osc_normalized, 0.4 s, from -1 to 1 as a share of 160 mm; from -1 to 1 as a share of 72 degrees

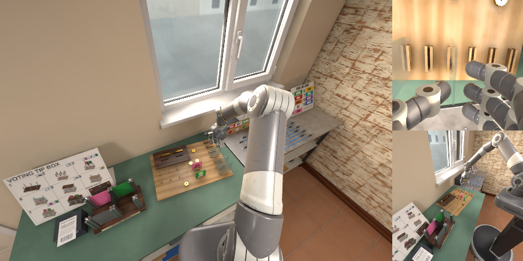R 681 -102 168, 11 2 -99, 97 20 11, 15, tips 0 -21 176, 30 18 178, 0 18 178, -30 18 178. Base. Camera 21 144 962, 71 -11 -70, -15 -99 0

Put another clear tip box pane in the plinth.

[0.006, 0.002, -0.065, 0.002, 0.003, 0.000, 0.81, 0.000, 0.000, 0.000, 0.000, 0.000, 0.000, 0.000, 0.000, 0.000, 0.000, 0.000, 0.000, 0.000, 0.000, 0.000]
